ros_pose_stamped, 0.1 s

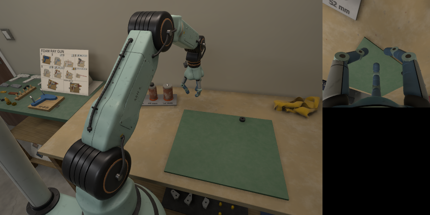R 592 -129 125, 0 -1 -100, 15 -99 1, 42, tips 0 -29 146, 25 14 146, -25 15 147. Base. Camera -204 -253 664, 73 29 -62, 30 -95 -9
pose: {position: {x: 0.5922, y: -0.1290, z: 0.1246}, orientation: {x: 0.997, y: 0.076, z: 0.002, w: 0.003}}
gripper: {position: 0.0425}
thumb: {thumb_x: 0.0000, thumb_y: -0.0295, thumb_z: 0.1463}
index: {index_x: 0.0255, index_y: 0.0143, index_z: 0.1463}
middle: {middle_x: -0.0250, middle_y: 0.0148, middle_z: 0.1466}
base: {forward: 0.0000, left: 0.0000, turn_left: 0.000}

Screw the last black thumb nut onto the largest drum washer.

pose: {position: {x: 0.5813, y: -0.1802, z: 0.1156}, orientation: {x: 0.989, y: 0.150, z: 0.002, w: 0.003}}
gripper: {position: 0.0424}
thumb: {thumb_x: 0.0000, thumb_y: -0.0295, thumb_z: 0.1466}
index: {index_x: 0.0259, index_y: 0.0147, index_z: 0.1466}
middle: {middle_x: -0.0254, middle_y: 0.0149, middle_z: 0.1471}
base: {forward: 0.0001, left: 0.0001, turn_left: 0.000}
